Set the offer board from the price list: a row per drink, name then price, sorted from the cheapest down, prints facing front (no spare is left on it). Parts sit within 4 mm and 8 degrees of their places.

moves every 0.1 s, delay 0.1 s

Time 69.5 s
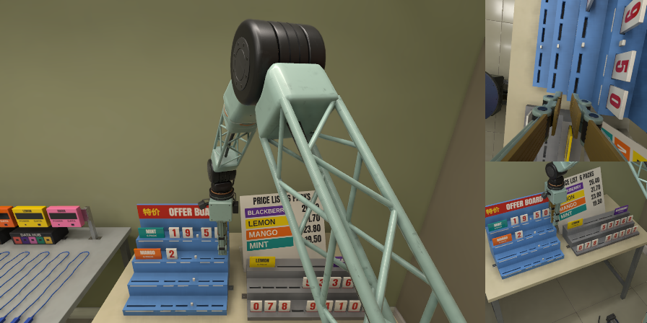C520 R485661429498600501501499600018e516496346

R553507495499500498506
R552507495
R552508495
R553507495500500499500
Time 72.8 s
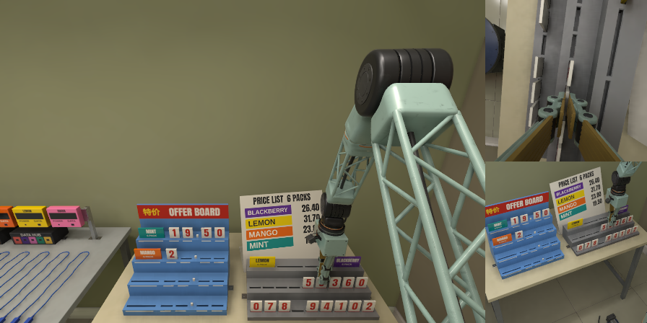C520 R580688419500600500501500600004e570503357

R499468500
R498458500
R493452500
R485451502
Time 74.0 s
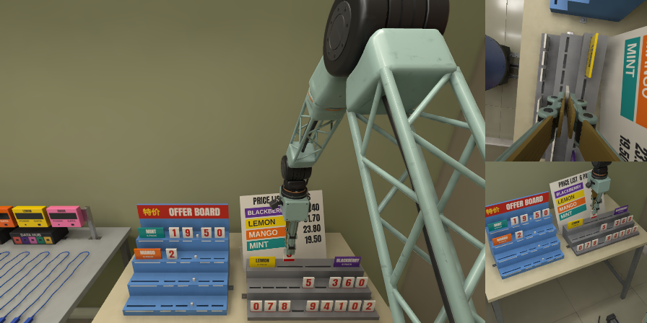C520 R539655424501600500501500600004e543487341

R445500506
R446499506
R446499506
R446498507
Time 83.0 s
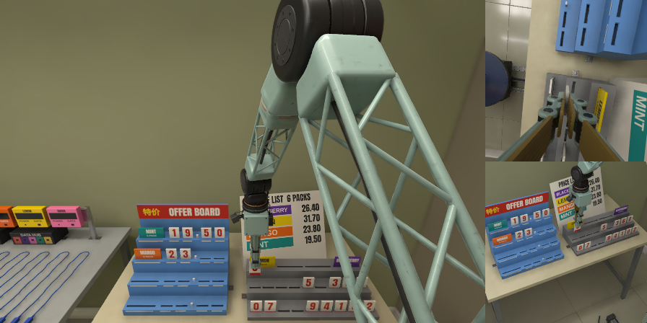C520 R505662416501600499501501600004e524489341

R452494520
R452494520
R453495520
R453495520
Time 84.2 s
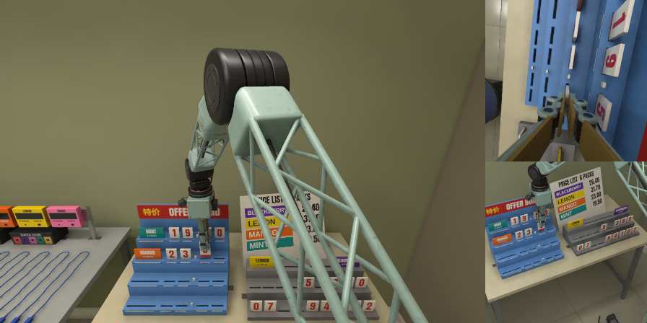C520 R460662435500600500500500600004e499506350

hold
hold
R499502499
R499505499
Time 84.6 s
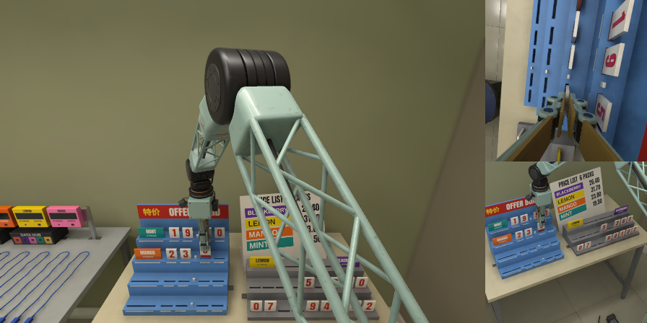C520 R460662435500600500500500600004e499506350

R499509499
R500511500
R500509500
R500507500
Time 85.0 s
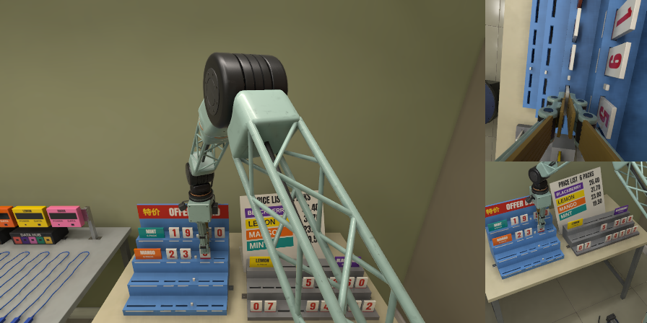C520 R460666435500600500500500600004e498507351

hold
R500501500
hold
hold
R500500500500500500512
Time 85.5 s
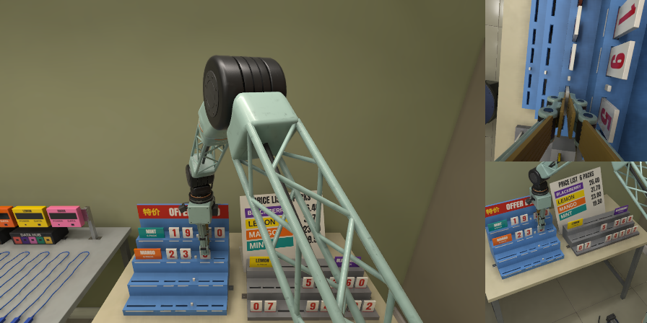C520 R460667435500600500500500600004e498508352

hold
hold
hold
R500495500
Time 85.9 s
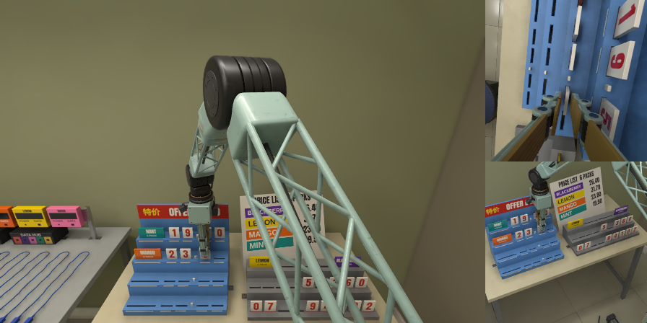C520 R460667435500600500500500600018e498508352

R500487500
R502479498
R507475495
R517480490
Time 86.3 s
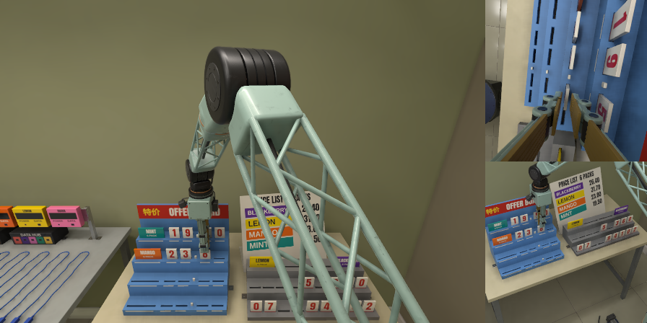C520 R461659434500600500500500600018e501503348

R528491483
R536504477
R541513474
R542519474
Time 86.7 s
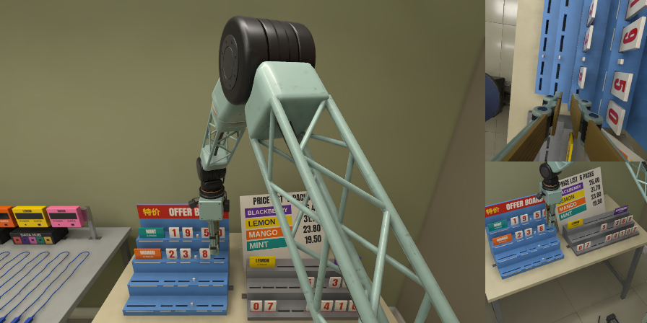C520 R476659425499600501500499600018e509495343

R541522475
R540525474499500499506
R540527475
R538528476
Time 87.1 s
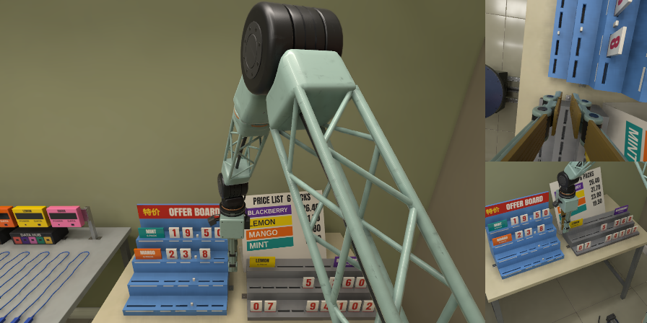C520 R494670413499600501500499600024e517493343

R537530477
R533534479
R529538482
R521538487
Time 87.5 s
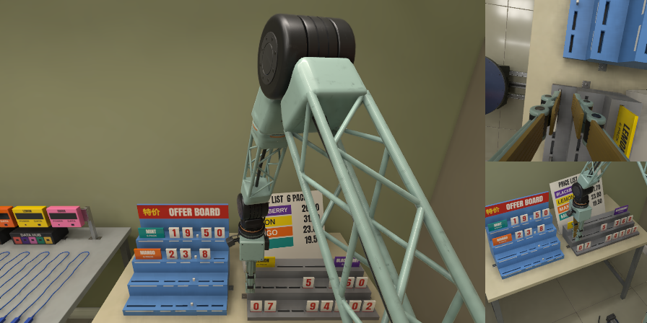C520 R509685404499600501500499600024e523497349

R511535493
R504528497
R501520499
R500511500
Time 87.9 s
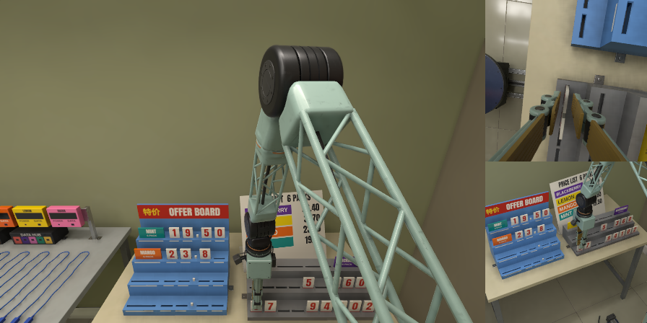C520 R512698402500600500501500600024e523505357

R500505500
hold
hold
hold
R500500500500500500476
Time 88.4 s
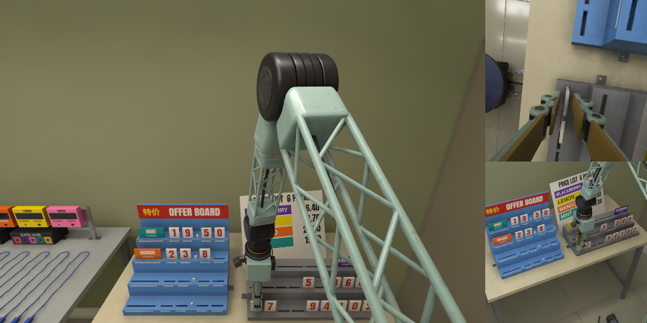C520 R512700402500600500500500600024e522506358

hold
hold
hold
hold
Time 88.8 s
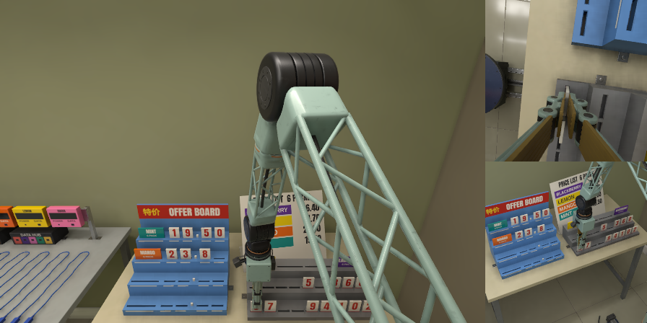C520 R512700402500600500500500600005e522506358

hold
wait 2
R500491500
R499482501
R495469504
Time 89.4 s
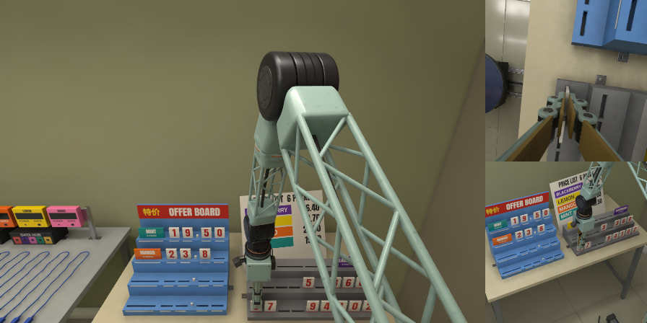C520 R512697402500600500500500600004e523503355

R490462509
R482457515
R474459522
R469464527
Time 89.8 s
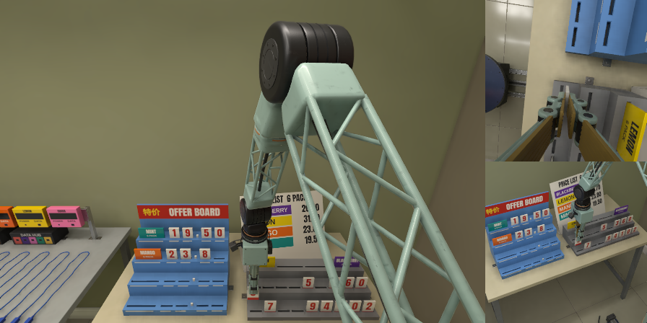C520 R506680407500600501501499600004e521494346

R466468530
R464471532
R464473532
R463477532
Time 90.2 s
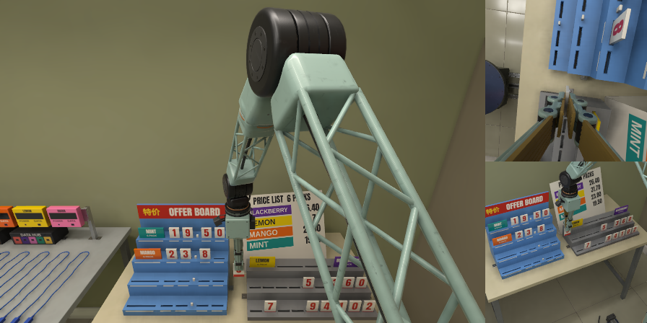C520 R491665420501600499501501600004e515495345

R464481531
R469490527
R476499522
R486508513
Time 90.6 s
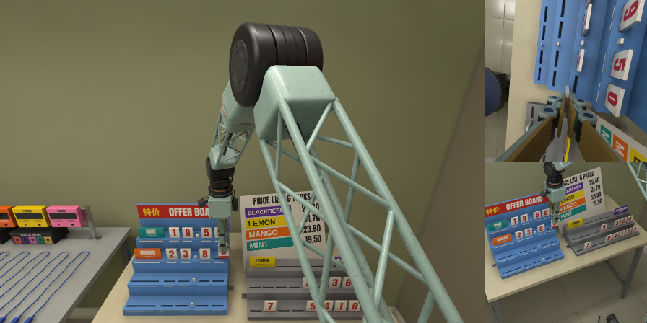C520 R477658433501600499500501600004e508500348

R494511505
R498509501
hold
R500500500
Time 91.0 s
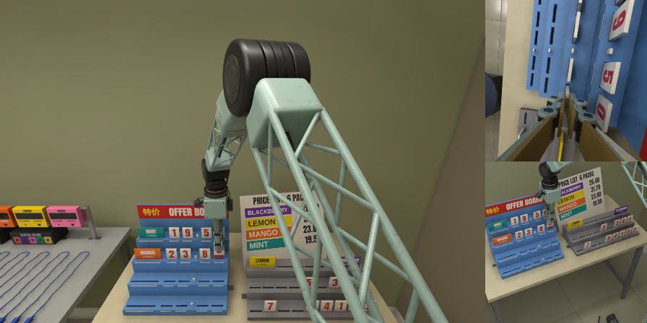C520 R475662435500600500500500600004e507502350

hold
hold
R500502500
R500505500
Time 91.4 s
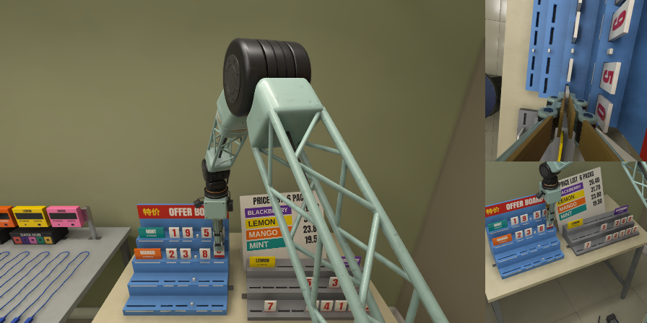C520 R475662435500600500500500600004e507502350

R500509500
R500511500
R500510500
R500507500
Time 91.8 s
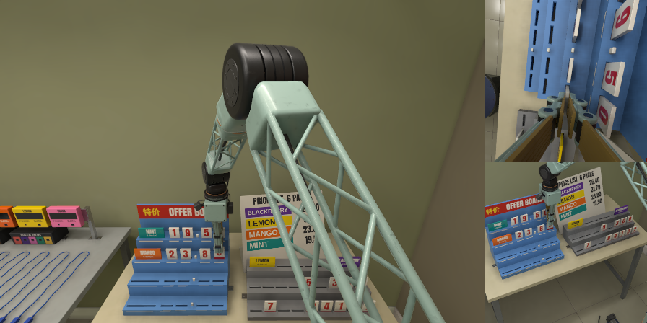C520 R475666435500600500500500600004e507504352

R500503500
R500501500
hold
hold
R500500500500500500512
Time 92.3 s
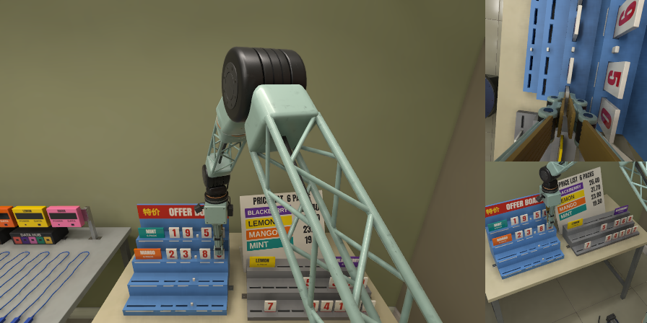C520 R475667435500600500500500600004e506505352

hold
hold
hold
R500495500
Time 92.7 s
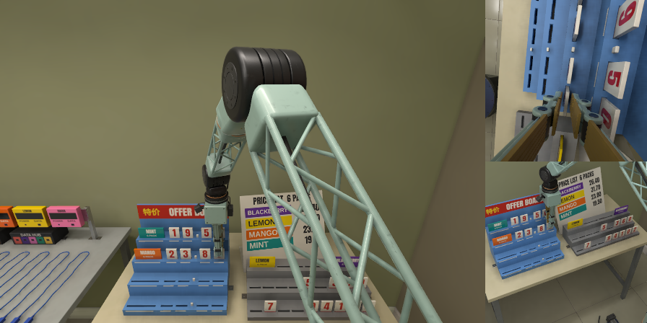C520 R475667435500600500500500600018e506505352

R500486500
R503474500
R509466500
R522466500
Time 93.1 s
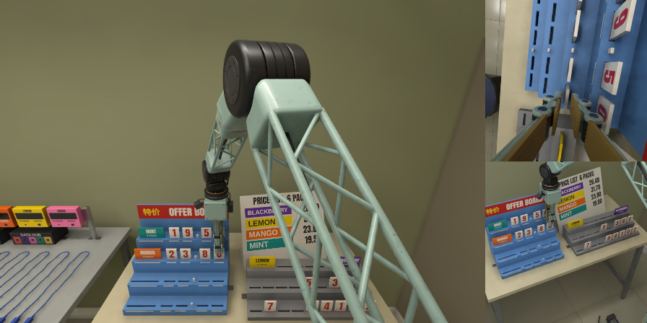C520 R476659435500600500500500600018e509499348

R537474500
R549486501
R554496502
R555503501
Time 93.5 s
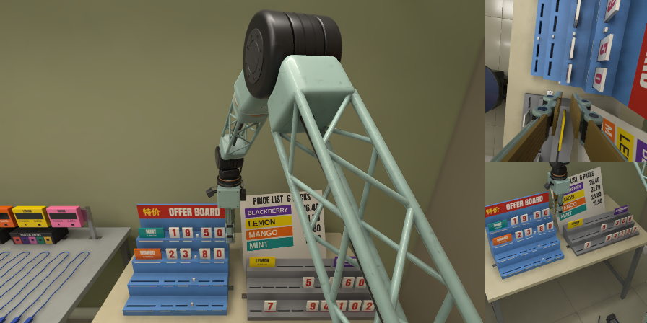C520 R493649435499600501500499600018e521493345

R555507501
R555508501
R555508501
R555508500
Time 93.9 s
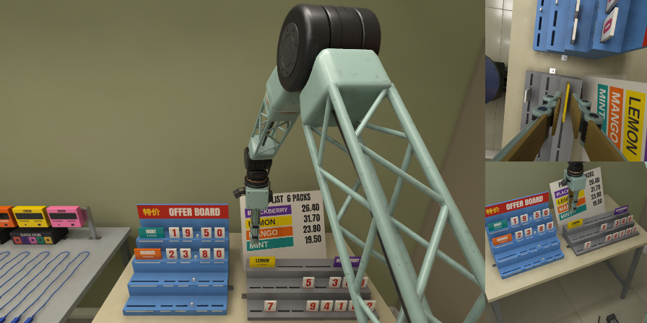C520 R517652435499600500500500600018e535492346

R555508501
R555508502500500498506
R555508501
R555508500
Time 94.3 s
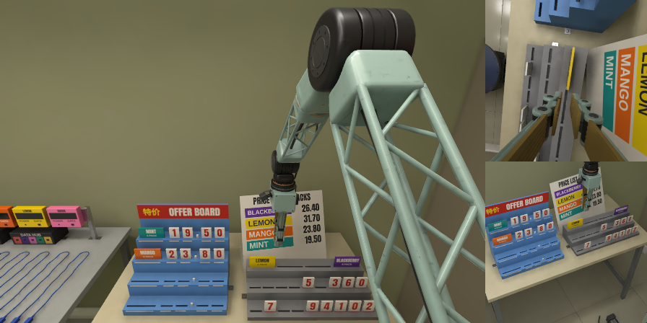C520 R542656436499600500500500600018e548493348

R555508500
R555508501
R555508501
R555508501
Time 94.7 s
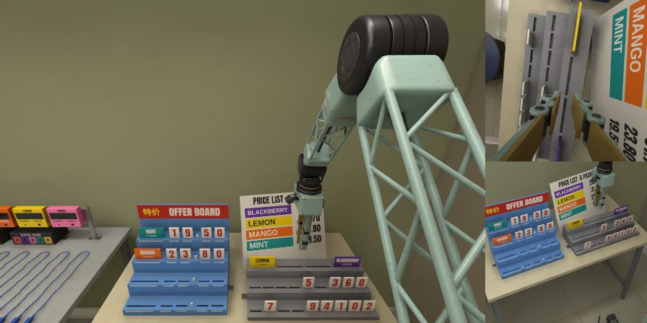C520 R566659436499600500500500600024e562495350

R555508501
R555509501
R555510501
R553513501
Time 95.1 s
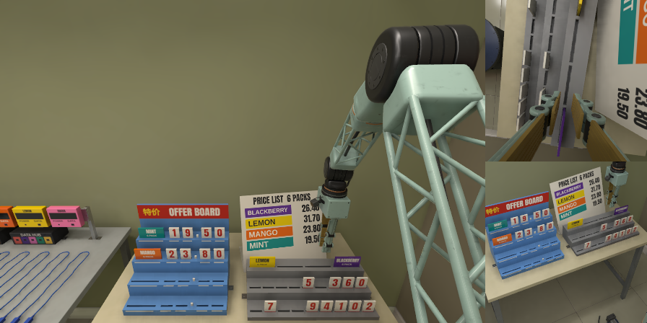C520 R591663436499600500500500600024e576499352

R549517501
R539522501
R524527501
R510525501
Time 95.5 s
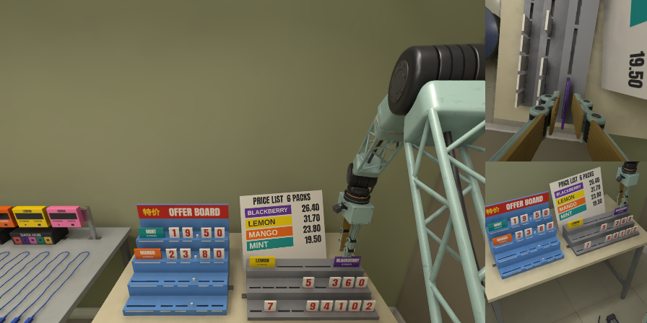C520 R610672436499600499500501600024e587506356

R503521501
R500513500
hold
hold
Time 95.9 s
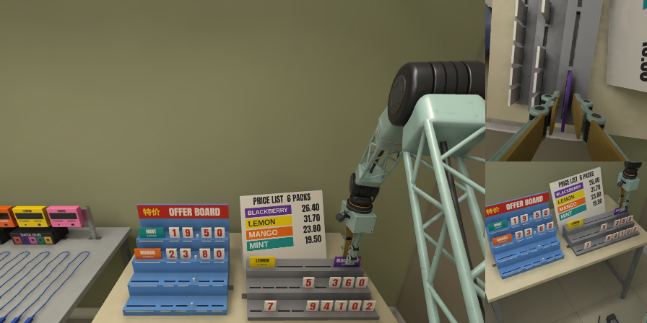C520 R612680436500600500500500600024e588509358

hold
hold
R500500500500501500476
hold
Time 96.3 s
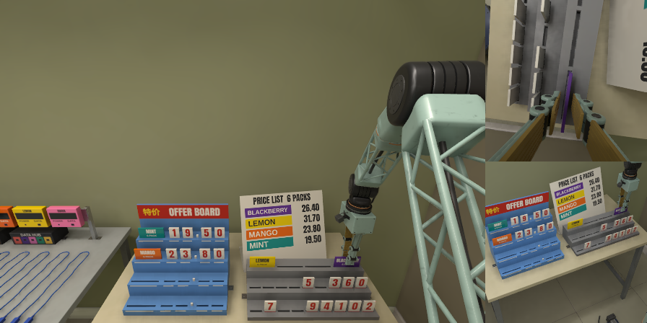C520 R612679436500600500501500600024e587509358

hold
hold
hold
hold
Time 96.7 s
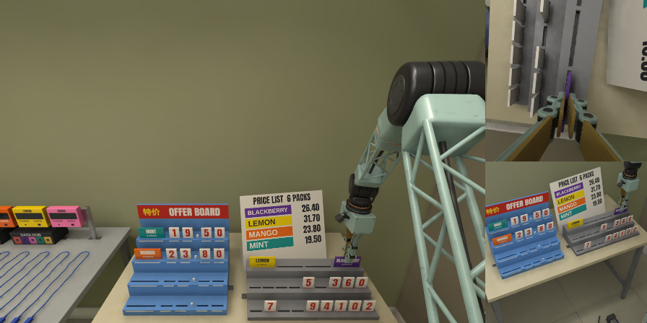C520 R612679436500600500501500600005e587509358

hold
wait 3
R499493500
R499483500
R494472499
